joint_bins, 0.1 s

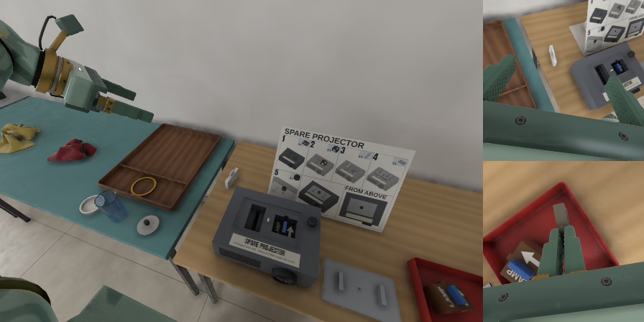R joints 42 83 -74 97 55 -40 -108, 429 -546 117, 48 -18 -86, -36 -93 -1, 5. L joints 7 67 33 124 123 -98 -154, 418 376 458, 63 -41 -65, -54 -84 1, 110. Torso joints 390. Base. Camera 125 28 671, 67 24 -70, 34 -94 0

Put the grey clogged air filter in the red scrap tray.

124 123 127 122 120 132 132 1 128 128 128 128 128 128 128 255 128 128 128 128
